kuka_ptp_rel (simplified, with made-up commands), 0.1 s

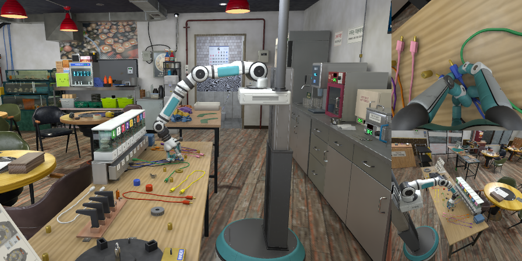R joints -12 86 61 1 64 1, 532 104 841, -50 -10 -86, 84 16 -51, 39, tips 0 28 100, 15 -2 145, 16 22 108, -16 22 108, -12 -2 144. Torso joints 919. Base. Camera 240 1943 1418, 10 -97 -21, -99 -10 -1

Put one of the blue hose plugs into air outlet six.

GRIP(39.0)
SET_index({index_x 0.0, index_y -1.1, index_z 0.2})
